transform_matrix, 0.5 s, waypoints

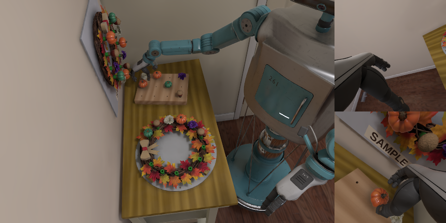R 402 -662 98, 0 0 -100, 80 -60 0, 62, tips 15 9 124, 21 86 126, 4 85 125. L 421 250 357, 0 0 -100, -100 0 0, 96, tips 15 12 123, 21 -106 124, 4 -106 125. Base. Camera 743 291 1046, -27 -55 -79, -83 55 -10
right matrix: 0.602 0.799 -0.001 0.402 0.799 -0.602 0.004 -0.662 0.003 -0.003 -1.000 0.098; gripper: 0.062; thumb: 0.015 0.009 0.124; index: 0.021 0.086 0.126; middle: 0.004 0.085 0.125
left matrix: 0.000 -1.000 0.000 0.421 -1.000 0.000 0.000 0.250 0.000 0.000 -1.000 0.357; gripper: 0.096; thumb: 0.015 0.012 0.123; index: 0.021 -0.106 0.124; middle: 0.004 -0.106 0.125
base: 0.000 0.000 0.000

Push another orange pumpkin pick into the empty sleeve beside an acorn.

right matrix: 0.601 0.800 0.000 0.402 0.799 -0.601 0.004 -0.660 0.003 -0.002 -1.000 0.067; gripper: 0.047; thumb: 0.015 0.016 0.124; index: 0.021 0.078 0.126; middle: 0.004 0.078 0.125
left matrix: 0.000 -1.000 -0.001 0.421 -1.000 0.000 0.000 0.250 0.000 0.001 -1.000 0.357
